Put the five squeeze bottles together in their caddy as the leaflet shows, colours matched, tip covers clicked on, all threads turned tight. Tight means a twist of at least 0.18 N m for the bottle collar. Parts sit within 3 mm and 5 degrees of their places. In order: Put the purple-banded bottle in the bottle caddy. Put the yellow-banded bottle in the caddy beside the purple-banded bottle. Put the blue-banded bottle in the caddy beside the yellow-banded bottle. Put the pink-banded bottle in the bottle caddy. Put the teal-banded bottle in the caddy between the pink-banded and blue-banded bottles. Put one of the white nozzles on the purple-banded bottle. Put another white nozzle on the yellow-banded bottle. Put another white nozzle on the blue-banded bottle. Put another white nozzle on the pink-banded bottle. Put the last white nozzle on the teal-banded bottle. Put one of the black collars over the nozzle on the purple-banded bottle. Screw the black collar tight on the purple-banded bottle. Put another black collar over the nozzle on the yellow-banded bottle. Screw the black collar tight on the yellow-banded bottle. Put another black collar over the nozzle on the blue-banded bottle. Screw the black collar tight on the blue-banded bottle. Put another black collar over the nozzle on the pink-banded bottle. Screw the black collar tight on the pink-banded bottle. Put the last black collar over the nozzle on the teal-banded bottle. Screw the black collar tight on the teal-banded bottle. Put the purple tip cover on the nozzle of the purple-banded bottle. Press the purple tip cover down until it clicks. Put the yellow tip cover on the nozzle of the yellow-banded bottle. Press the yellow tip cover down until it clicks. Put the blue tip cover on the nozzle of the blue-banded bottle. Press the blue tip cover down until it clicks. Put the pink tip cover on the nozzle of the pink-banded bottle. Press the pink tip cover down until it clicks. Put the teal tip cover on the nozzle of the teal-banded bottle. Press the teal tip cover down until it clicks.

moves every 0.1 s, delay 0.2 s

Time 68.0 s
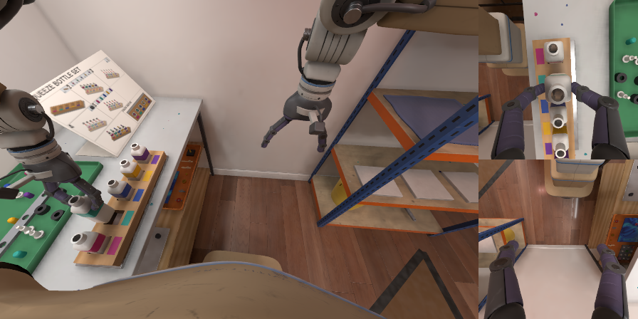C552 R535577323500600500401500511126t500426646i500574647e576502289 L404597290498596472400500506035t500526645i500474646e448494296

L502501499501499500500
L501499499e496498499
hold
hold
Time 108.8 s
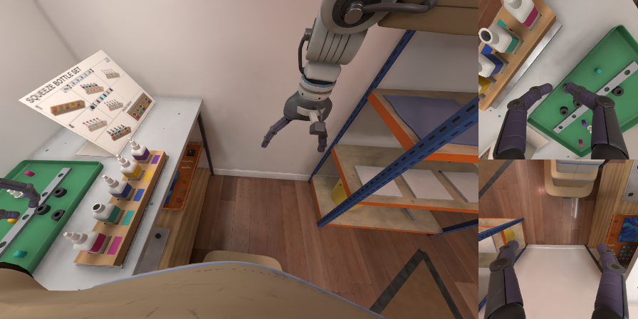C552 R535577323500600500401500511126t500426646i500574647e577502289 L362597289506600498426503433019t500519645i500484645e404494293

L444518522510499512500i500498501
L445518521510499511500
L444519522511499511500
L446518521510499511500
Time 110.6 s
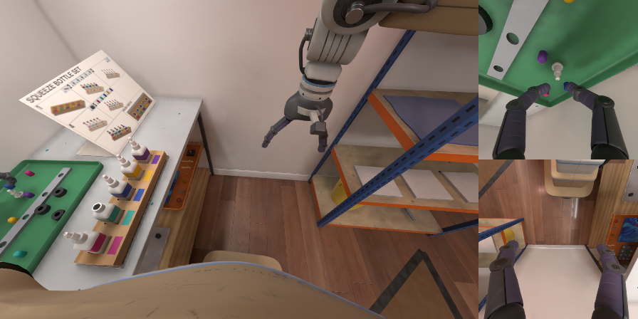C552 R536577323500600500401500511126t500426646i500574647e577502289 L305617312472591529427499431025t500521646i500479647e373523281

L501516499
L501516499t500495500i500505500
L501512499500500500500
L502507499t500495500i500505500
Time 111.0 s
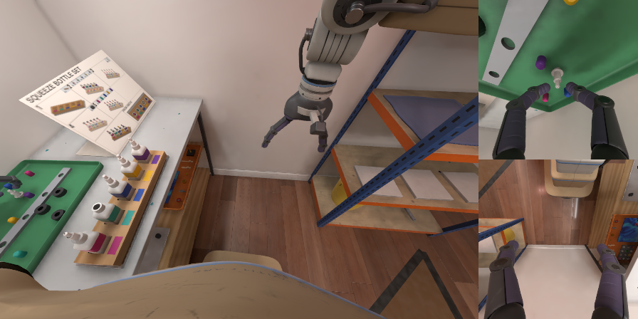C552 R536577323500600500401500511126t500426646i500574647e577502289 L305622312472591530427500431025t500521646i500479647e372527281

L502503499t500495500i500505500
Lt500495500i500505500
Lt500495500i500505500
Lt500498499i500504498
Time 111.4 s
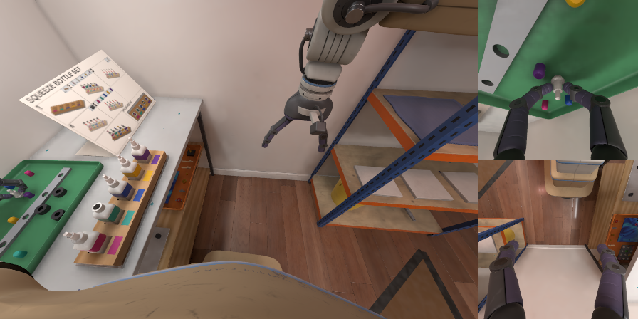C552 R536577323500600500401500511126t500426646i500574647e577502289 L305627312472591530427500431014t500515646i500485647e371530280

L502496499t500495497i500510495
L502486499t500491495i500516492
L505475498499503500500t500490495i500516493
L518470496494514500500t500490496
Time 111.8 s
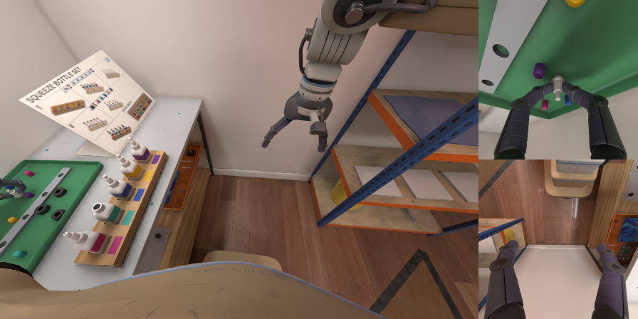C552 R536577323500600500401500510126t500426646i500574647e577502289 L305625312472591530428500431009t500513645i500487646e371529281

L532471492490526500500
L544476490488533499500
L552482488488536498500
L556485487489538497500
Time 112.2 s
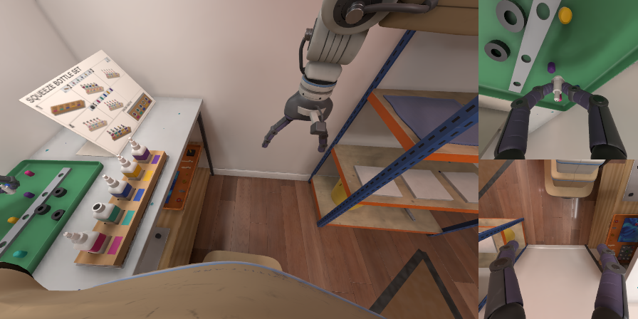C552 R536577323500600500401500510126t500426646i500574647e577502289 L317613309481595526409493458008t500512645i500487646e378518287

L557485487490539496500e526487518
L557485487492538495500e525489515
L558485487494539495500e526492515
L557486487495539494500e525490512
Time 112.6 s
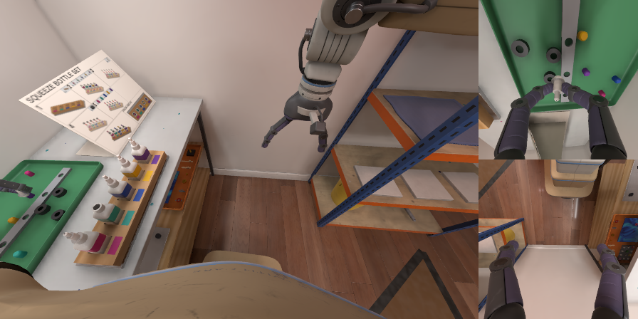C552 R536577323500600500401500511126t500426646i500574647e577502289 L338608305495598520400493507008t500512645i500487646e387513293

L556486487496539493500e522484506
L556486486498539492500e521480501
L558486486500539491500e522482501
L558486487501539491500e523482500
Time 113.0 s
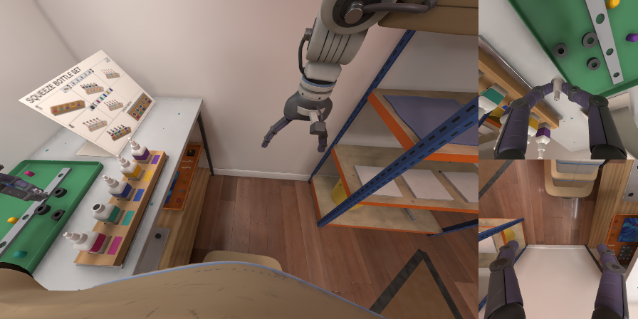C552 R535577323500600500401500511126t500426646i500574647e577502289 L365602299513598511424503565008t500512645i500487646e401505298

L556486487503538491500e524485501
L554486488504536490500e522486499
L550487488505533490500e519486496
L541491490504527491500e515491498
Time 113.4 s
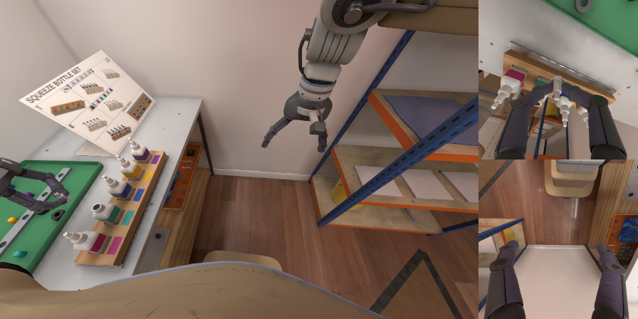C552 R535577323500600500401500511126t500426646i500574647e576502289 L386597295527596505463506593008t500512645i500487646e409499299

L533494491504521492500
L522496494503514494500
L513497496502509497500
L507498497
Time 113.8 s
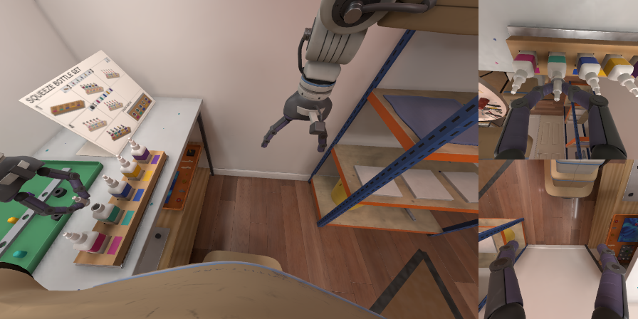C552 R535577323500600500401500511126t500426646i500574647e576502289 L402593291539592499501501600008t500512645i500487646e417494298

L504498498500501499500
hold
hold
hold
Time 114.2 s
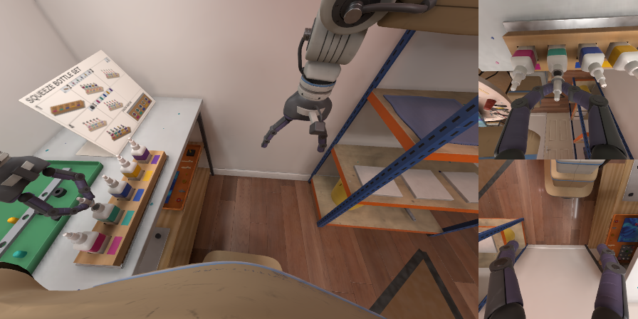C552 R535577323500600500401500511126t500426646i500574647e576502289 L404593291540591498505500600008t500512645i500487646e418494298

L502504499
L502508499
L502510499
L501509499
L501507498
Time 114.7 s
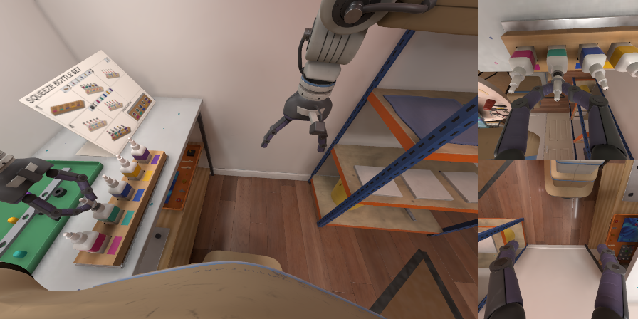C552 R535577323500600500401500511126t500426646i500574647e576502289 L405595291541591498505500600008t500512645i500487646e418496299

L501505498
hold
hold
hold
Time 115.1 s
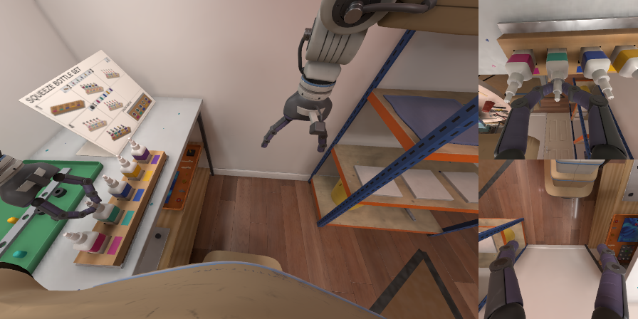C552 R535577323500600500401500511126t500426646i500574647e576502289 L405599291541591498505500600008t500512645i500487646e416499301

Lt500496499i500508497
Lt500499500i500501500
Lt500502500i500498500
Lt500504500i500496500
hold
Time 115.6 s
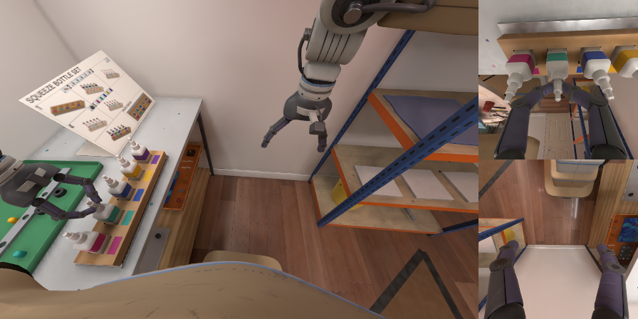C552 R535577323500600500401500511126t500426646i500574647e576502289 L405599291541591498505500600010t500513646i500486646e416499301

L501499499
Lt500501500
Lt500502500i500499500
L501492498t500513500i500488500
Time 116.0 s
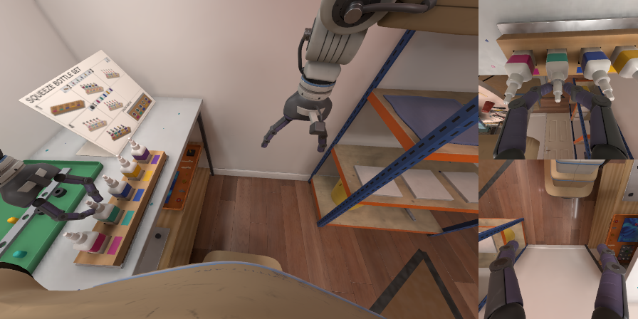C552 R535577323500600500401500511126t500426646i500574647e576502289 L405599291541591498505500600017t500517646i500483646e416499301

L501480498t500514500i500487500
L494477499500501502500
L481484500500500506500
L468499501500500509500
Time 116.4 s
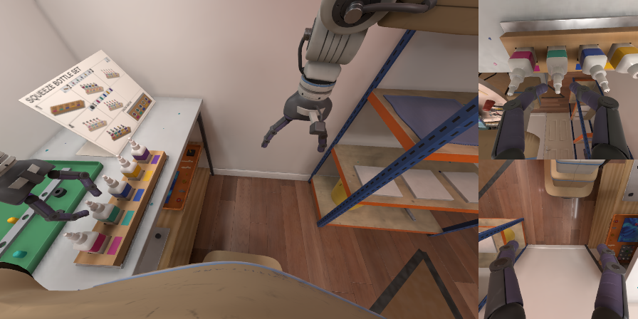C552 R535577323500600500401500511126t500426646i500574647e576502289 L405594291540592498505500600039t500529646i500473646e418496299

L460516502500500510500
L457526502500499510500
L455529502501499511500e477522507
L456528502501499511500
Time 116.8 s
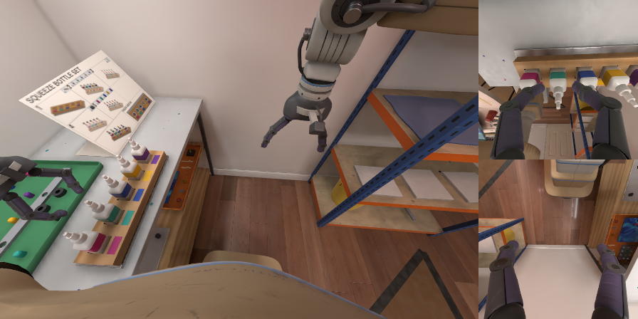C552 R535577323500600500401500511126t500426646i500574647e576502289 L387599292527596498504501600045t500531646i500470646e413500300

L457528502501500511500
L458528502501500511500
L460526503502499511500
L465523502502499509500
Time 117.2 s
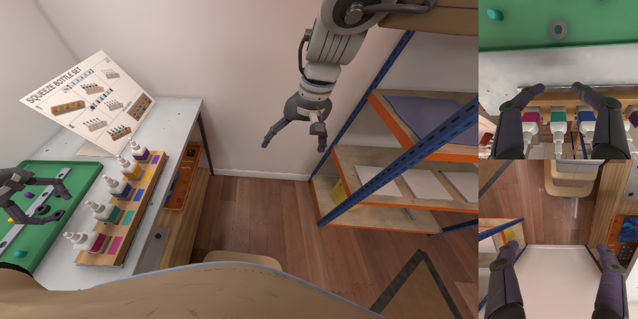C552 R535577323500600500401500511126t500426646i500574647e577502289 L368612293513599498504501600045t500531646i500470646e403510302

L471518501501500508500
L480512500501500506500
L489507500501500504500
L494504499
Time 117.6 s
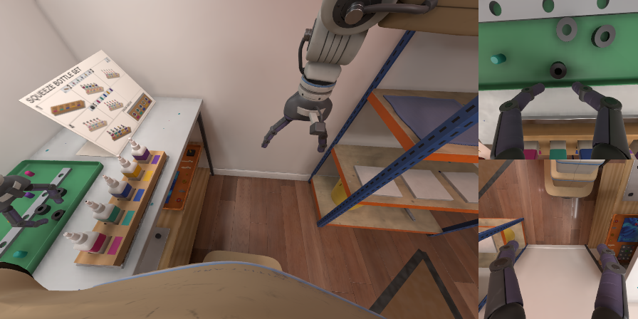C552 R535577323500600500401500511126t500426646i500574647e577502289 L356620294503600499504501600045t500531646i500470646e398517302

L498501499
hold
hold
L501498499
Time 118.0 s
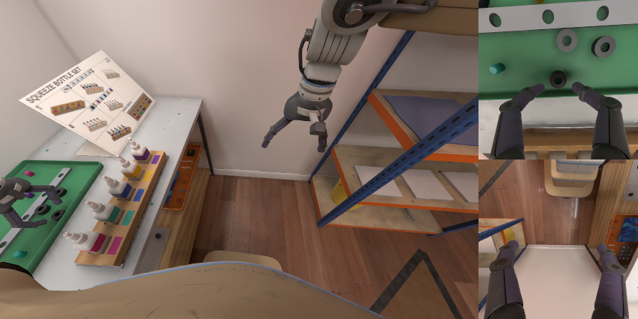C552 R535577323500600500401500511126t500426646i500574647e577502289 L353622295501600500503500600045t500531646i500470646e396519302

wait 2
L501506499500499501500
L501514499t500496500i500505500
L500515499
L500512498t500496500
L501506498t500496500i500505500
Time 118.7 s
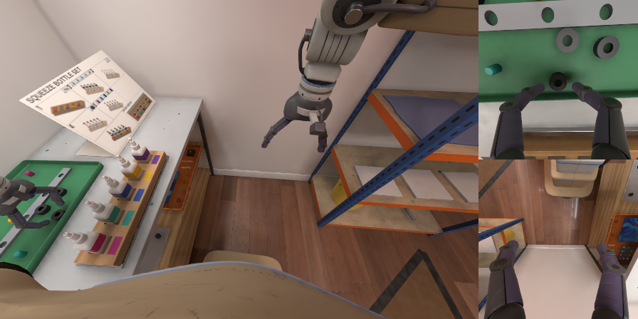C552 R535577323500600500401500510126t500426646i500574647e577502289 L353625295500600500502500600043t500530646i500470646e396522302

Lt500496500i500505500
Lt500496500
Lt500496500i500505500
Lt500496499i500506498
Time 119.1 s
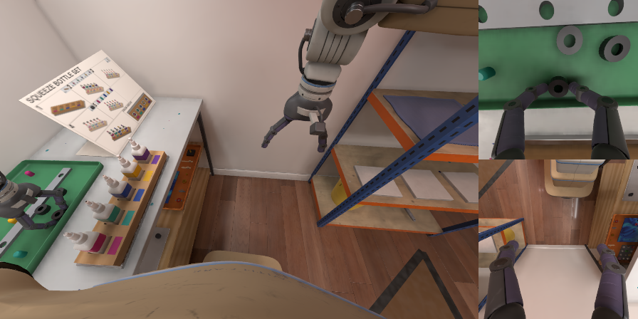C552 R535577323500600500401500511126t500426646i500574647e577502289 L353629294500600500502500600032t500525646i500476646e395525302

Lt500492497i500514495
L501496499t500488495i500520492
L501485499t500488496i500518493
L503473501500496500500t500487496i500519494
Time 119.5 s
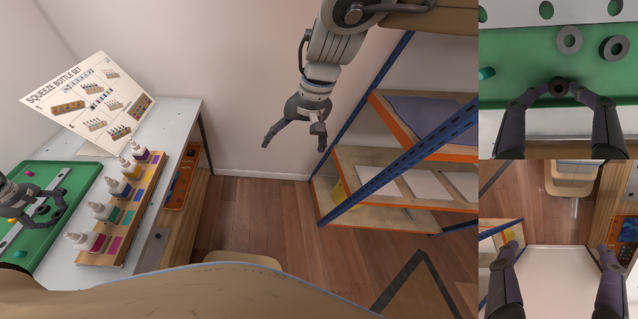C552 R535577323500600500401500511126t500426646i500574647e577502289 L353629295500600500502500600028t500523646i500478646e395525302

L514466511500483500500e516470500
L525465521500469500500
L534466530500461500500
L540469535500458500500
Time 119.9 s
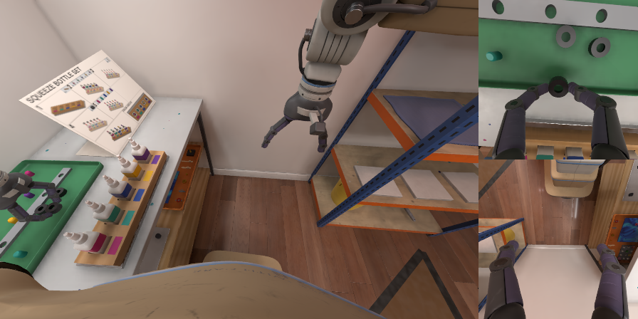C552 R536577323500600500401500510126t500426646i500574647e577502289 L356618298499600500486500599027t500523645i500479646e399516303

L542471537500457499500
L543471537500457499500
L543471537500456499500
L542471538500456499500e524478489
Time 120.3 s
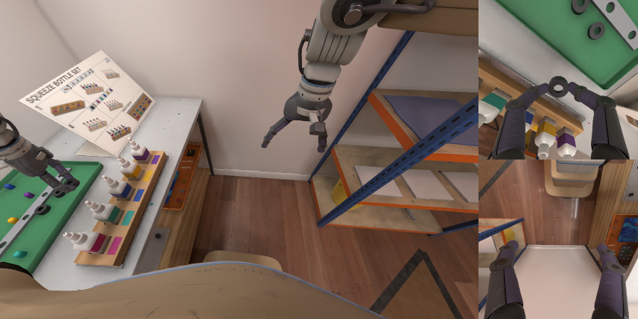C552 R535578323500600500401500511126t500426646i500574647e576502289 L372605313499600500431499572027t500523645i500479646e415503303

L542471538500457499500e520482489
L542471538500457499500e522492495
L541474536500459500500e522501501
L537479532500463500500e516505504
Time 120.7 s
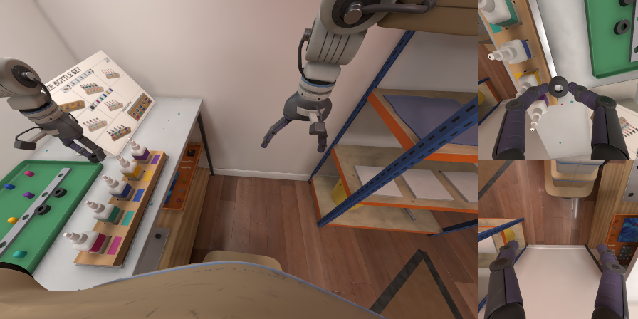C552 R535577323500600500401500511126t500426646i500574647e576502289 L390593330500600500401500517027t500523645i500479646e427493298

L531489526500468499500e510509506
L523498519500475499500e505513508
L515502512501484499500e502512508
L509502506501491499500e500508506
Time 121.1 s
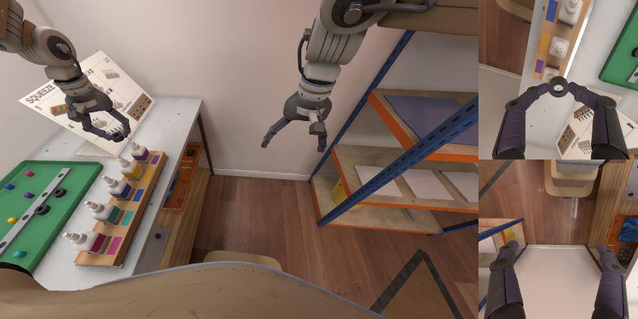C552 R535577323500600500401500511126t500426646i500574647e576502289 L404587343499600499406499467027t500523645i500479646e435494299

L504501502501495499500e499506505
L502500500e499506504
hold
hold
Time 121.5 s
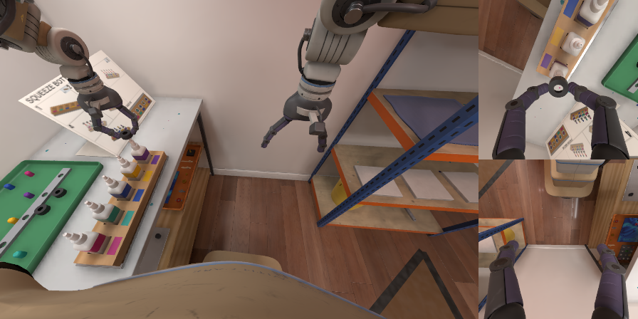C552 R535577323500600500401500511126t500426646i500574647e576502289 L408588346500600499411500455027t500523645i500479646e437497301

L501498498500500500500
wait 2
L500504498
L499510498
L500514498499500500500
L500515498
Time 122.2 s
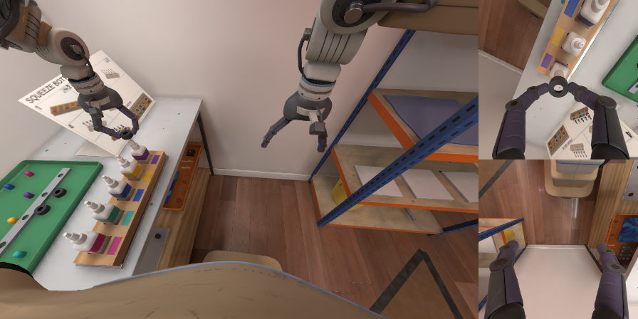C552 R535577323500600500401500511126t500426646i500574647e576502289 L408590346500600500411500455027t500523645i500479646e437499302

L500510499e501513507
L501504499e503510505
hold
hold
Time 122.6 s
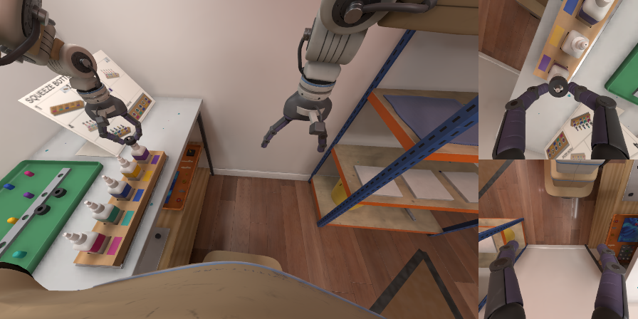C552 R535577323500600500401500510126t500426646i500574647e576502289 L407595346500600498411500455027t500523645i500479646e437502304

hold
L501499498501500500500
L502500498
L502503499
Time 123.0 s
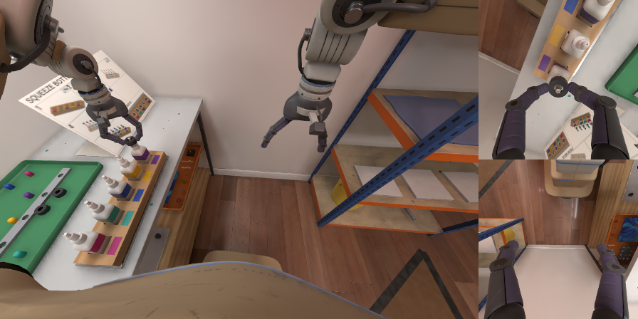C552 R535577323500600500401500511126t500426646i500574647e576502289 L407596346500600499411500455027t500523645i500479646e438503304

L501507499
L501509499
L501509498
L501504498
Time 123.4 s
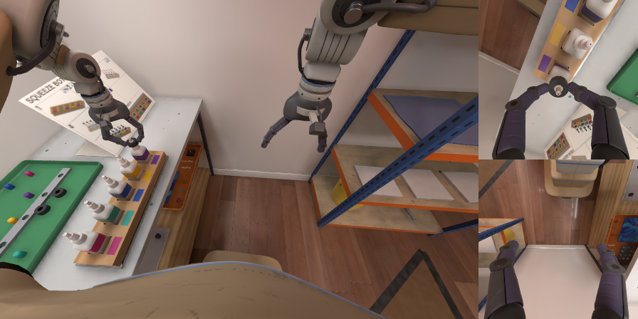C552 R535577323500600500401500510126t500426646i500574647e576502289 L408599347500600499411500455027t500523645i500479646e438505305

hold
hold
hold
L500501498500524500500t500481493i500530486
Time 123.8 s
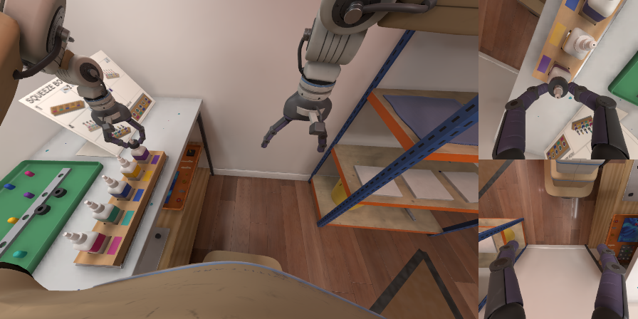C552 R535577323500600500401500510126t500426646i500574647e576502289 L408600347500600499411500455027t500522645i500478646e438505306

L500501498500549500500t500474488i500540478
L501501498500560500500t500473488i500540477
L501499498500559500500
L500499498500560500500
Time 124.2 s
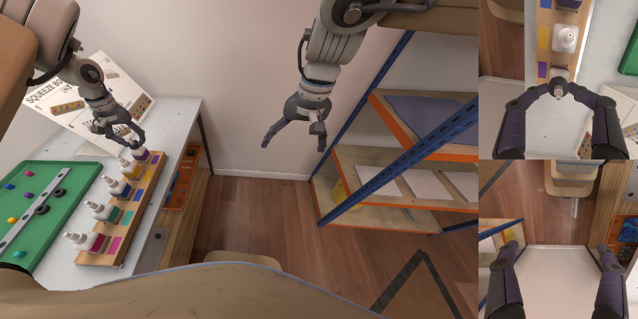C552 R535577323500600500401500511126t500426646i500574647e576502289 L408600346500600499400500498026t500522645i500479646e440508306

L500499498500559500500i500539478
L500499498501559500500e501506502
L500499498501560500500e499500500
L500499499500558501500
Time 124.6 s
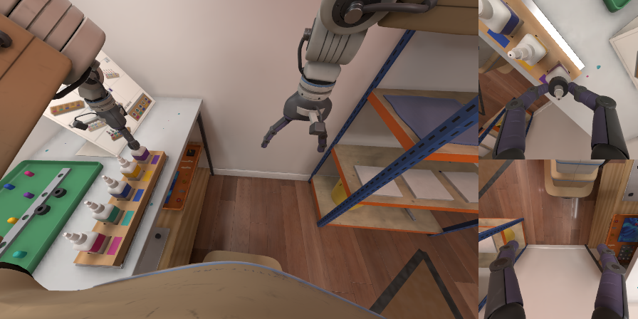C552 R535577323500600500401500511126t500426646i500574647e576502289 L407600346500600500445500584026t500522645i500479646e443513308

L501499499500559501500e499502501
L501499499500561500500e498499500
L500499499501559500500e497501501
L500499499501560500500e498502501
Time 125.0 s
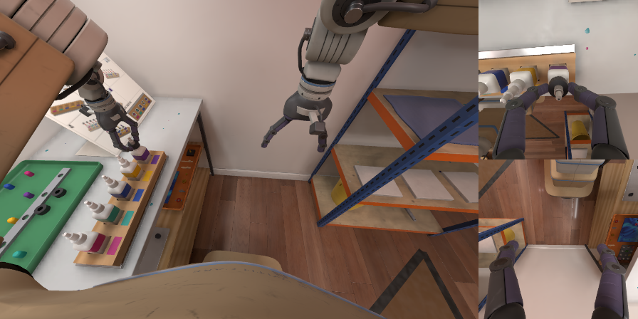C552 R535577323500600500401500511126t500426646i500574647e576502289 L407601346499600500528500596026t500522645i500479646e443513308

L501499499500559501500e498501501
L501499499500559501500e497501501
L501499499500560500500e496501501
L501499499500560500500e496502501
